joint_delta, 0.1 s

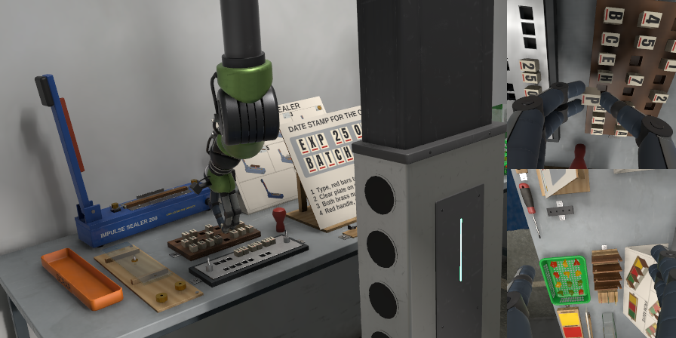R joints 42 64 22 -28 -115 -47, 529 -683 361, 0 0 -100, 100 0 0, 126, tips 0 -75 146, 12 74 147, -12 74 147. L joints -26 -2 78 -24 -41 -141, 469 68 61, 0 0 -100, 100 0 0, 15, tips 0 17 146, 12 -15 147, -12 -15 147. Torso joints 841. Base. Camera -760 778 605, 80 -53 -28, -57 -82 -9

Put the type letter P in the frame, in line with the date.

R500498505499498499500 L509410594509500486486t500496499i500504499m500504499 B500500500
